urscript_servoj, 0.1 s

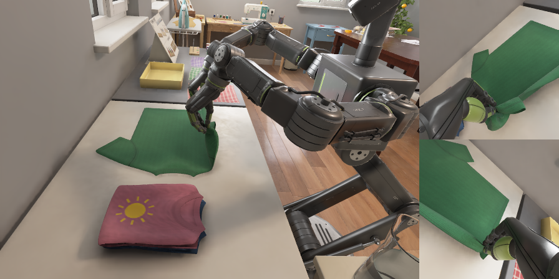R joints 113 44 -114 98 -93 67 -125, 521 -202 49, -26 0 -97, 97 0 -26, 0, tips 13 40 125, 21 52 126, 4 51 126, -13 47 121, -28 49 109. L joints 99 31 -84 93 -102 90 -119, 521 102 108, -24 1 -97, -97 0 24, 0, tips 15 -39 125, 23 -49 125, 4 -46 126, -13 -47 122, -27 -49 109. Torso joints 302. Base. Camera 558 815 495, -7 -85 -52, -100 4 7
servoj([1.9669, 0.7596, -1.9911, 1.7108, -1.6248, 1.1607, -2.1847]) # right
rq_move(255) # right
set_thumb([0.013, 0.040, 0.125]) # right
set_index([0.021, 0.052, 0.126]) # right
set_middle([0.004, 0.051, 0.126]) # right
set_ring([-0.013, 0.047, 0.121]) # right
set_little([-0.028, 0.049, 0.109]) # right
servoj([1.7202, 0.5410, -1.4601, 1.6289, -1.7873, 1.5648, -2.0703]) # left
rq_move(255) # left
set_thumb([0.015, -0.039, 0.125]) # left
set_index([0.023, -0.049, 0.125]) # left
set_middle([0.004, -0.046, 0.126]) # left
set_ring([-0.013, -0.047, 0.122]) # left
set_little([-0.027, -0.049, 0.109]) # left
set_torso([0.302])
set_base([0.000, 0.000, 0.0000])

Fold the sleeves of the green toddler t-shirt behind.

servoj([1.9504, 0.7278, -1.9793, 1.6343, -1.5630, 1.1887, -2.2459]) # right
set_thumb([0.018, 0.073, 0.109]) # right
set_index([0.019, 0.034, 0.118]) # right
set_middle([0.005, 0.040, 0.121]) # right
set_ring([-0.013, 0.048, 0.121]) # right
set_little([-0.028, 0.050, 0.109]) # right
servoj([1.7163, 0.4995, -1.4635, 1.5238, -1.7712, 1.5637, -2.1346]) # left
rq_move(254) # left
set_thumb([0.019, -0.071, 0.109]) # left
set_index([0.019, -0.033, 0.118]) # left
set_middle([0.005, -0.039, 0.121]) # left
set_base([0.000, 0.000, -0.0003])
